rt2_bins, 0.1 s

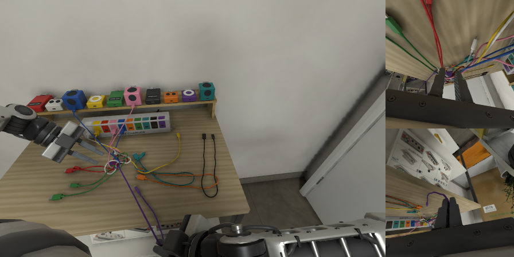R 176 138 75, -4 68 -73, -100 -6 0, 2. L 291 451 80, 29 -60 -74, 94 3 34, 20. Base. Head 25 42. Camera 116 36 503, 67 31 -67, 42 -91 0

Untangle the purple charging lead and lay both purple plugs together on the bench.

0 128 128 128 128 128 128 255 128 128 128 128 128 128 209 128 128 128 128 128
